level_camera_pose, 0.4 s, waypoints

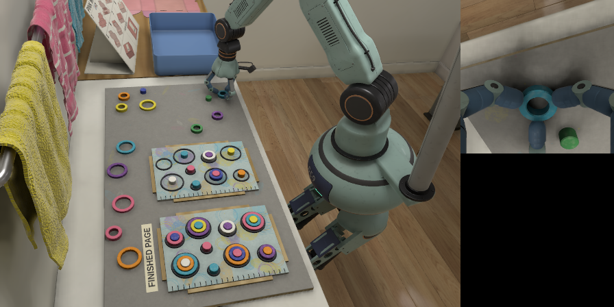R 48 819 1190, -1 100 1, -55 0 -84, 33, tips 0 -24 133, 21 12 133, -21 12 133. Base. Camera 839, 6 68 73, 100 -9 0
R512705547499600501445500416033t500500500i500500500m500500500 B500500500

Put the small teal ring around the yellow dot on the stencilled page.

R512703547499600499445499417018t500502498i495498497m505497497
